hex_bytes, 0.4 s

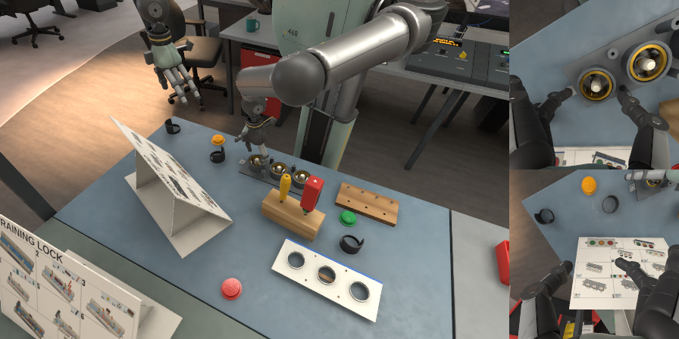R -251 442 755, 0 100 -1, 72 0 -69, 65, tips 0 -42 145, 23 102 129, 0 40 147, -23 102 129. L 20 687 719, 5 100 5, 57 1 -82, 69, tips 0 45 145, 23 -102 130, 0 -41 147, -23 -102 130. Base. Camera 759, 2 73 68, 100 -2 0

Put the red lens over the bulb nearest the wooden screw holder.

8057FE7FF8008008007CB8008008008008008008008008008008008008287FF66E7F97488187D48007C57FF800800800800800800800800800800800800
